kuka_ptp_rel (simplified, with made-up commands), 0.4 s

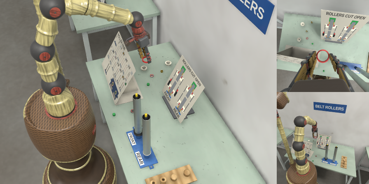R joints -32 0 14 106 2 48 -8, 479 288 378, 16 13 -98, 63 -78 0, 50. Torso joints 164. Base. Camera 691 -1049 1539, -13 67 -73, 99 16 -3

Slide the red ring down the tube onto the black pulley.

PTP_REL {A1 9.88, A2 -5.64, A3 -1.66, A4 2.33, A5 2.22, A6 5.46, A7 -10.86}
GRIP(37.6)
